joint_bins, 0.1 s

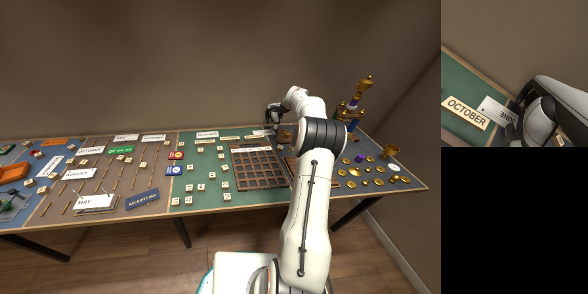R joints 14 45 63 10 46 -47, 852 -116 823, 0 1 -100, 99 16 0, 34, tips 22 28 162, 22 105 163, 9 62 105, -14 57 94, -30 55 85. Torso joints 362. Base. Camera 24 158 1433, 72 2 -70, 3 -100 0

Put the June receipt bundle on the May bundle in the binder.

126 130 131 130 122 130 64 128 128 128 128 128 128 128 128 128 128 128 128 128 128 128 128 128 128 128
